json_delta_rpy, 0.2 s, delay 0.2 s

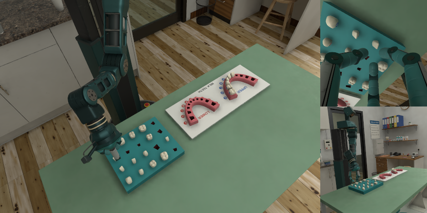R 334 -444 93, 1 1 -100, -93 37 0, 23, tips 0 -20 152, 17 10 152, -17 10 152. Base. Camera 702 -605 776, -39 48 -78, 83 56 -7

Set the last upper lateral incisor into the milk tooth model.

{"arm": {"position": {"x": 0.3, "y": -0.2, "z": -0.5}, "rotation": {"roll": -0.1, "pitch": -0.4, "yaw": -0.1}}}
